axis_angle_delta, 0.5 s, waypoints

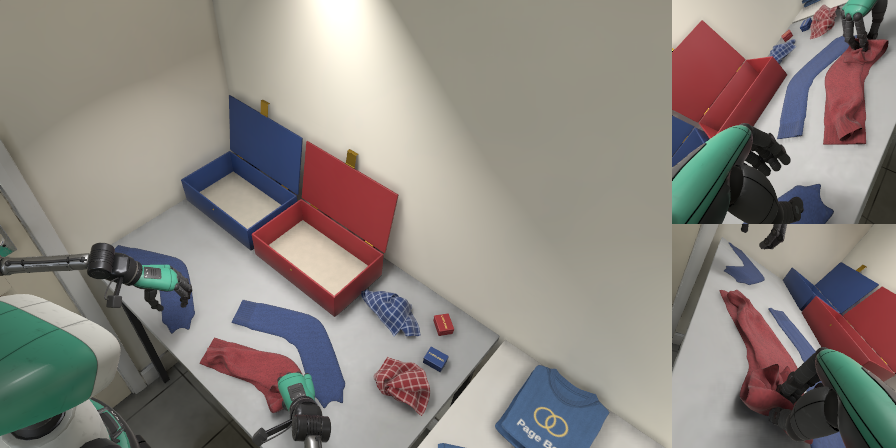R 440 -97 21, 12 24 -96, 46 85 26, 3, tips 15 34 125, 22 52 126, 4 53 125, -13 48 122, -27 49 109. L 384 257 125, 1 1 -100, -86 52 -1, 40, tips 15 -20 124, 21 -75 126, 4 -75 125, -12 -75 122, -28 -77 109. Base. Camera 116 -561 1205, 50 47 -73, 67 -74 -1

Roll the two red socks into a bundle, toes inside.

right position: 0.2 0.2 1.2; rotation: -0.90 0.41 0.15 3.4; gripper: 0.0; thumb: 0.4 3.6 -1.7; index: -0.3 -2.2 -1.0; middle: 0.1 -0.9 -0.5; ring: 0.0 0.0 0.0; little: 0.0 0.0 0.0
left position: 0.0 0.0 0.0; rotation: -0.09 -0.02 1.00 0.5; gripper: 4.0; thumb: 0.0 0.1 0.0; middle: 0.0 0.0 0.0; ring: 0.0 0.1 0.0; little: 0.0 0.0 0.0
base: 0.0 0.0 0.0
